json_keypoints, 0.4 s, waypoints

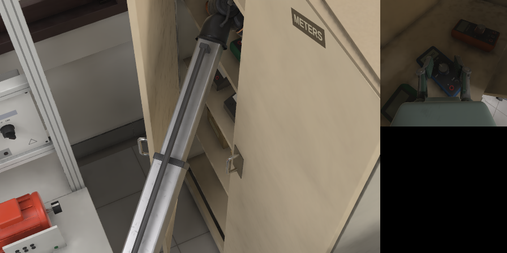R 566 -786 1228, -67 -52 -53, -61 79 -1, 48. Base. Camera -245 -160 2559, 48 -20 -86, -41 -91 -1
{"arm": {"points": [646.2, -723.2, 1291.2, 586.4, -812.6, 1228.0, 545.1, -758.6, 1227.2]}, "base": [0.0, 0.0, 0.000]}

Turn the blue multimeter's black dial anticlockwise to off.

{"arm": {"points": [647.6, -734.2, 1291.8, 580.1, -816.9, 1227.3, 544.1, -759.2, 1226.9]}, "base": [-0.2, 0.0, 0.000]}
